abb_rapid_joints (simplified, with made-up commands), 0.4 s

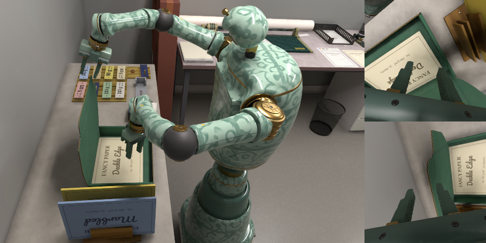R joints 114 17 -97 62 123 -98 -14, 637 -122 1210, 35 1 -94, -94 1 -35, 40. L joints 103 29 -109 106 111 -89 58, 462 120 1009, 13 5 -99, 71 70 13, 45. Torso joints 384. Base. Camera 436 915 1823, -14 -76 -63, -99 11 9
T_ROB_R: MoveAbsJ [114.1,17.0,-97.5,62.3,123.0,-98.5,-14.4], v10, fine, tool0;
T_ROB_R: g_MoveTo 40.2;
T_ROB_L: MoveAbsJ [103.1,29.3,-109.1,106.1,110.6,-88.8,57.9], v10, fine, tool0;
T_ROB_L: g_MoveTo 44.6;
Set_torso [384.4];
Set_base [0.0,0.0,0.0];

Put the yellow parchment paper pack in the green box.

T_ROB_R: MoveAbsJ [114.1,17.0,-97.5,62.2,123.0,-98.5,-14.4], v10, fine, tool0;
T_ROB_L: MoveAbsJ [108.9,37.0,-109.6,102.6,121.0,-92.1,62.4], v200, fine, tool0;
T_ROB_L: g_MoveTo 37.1;
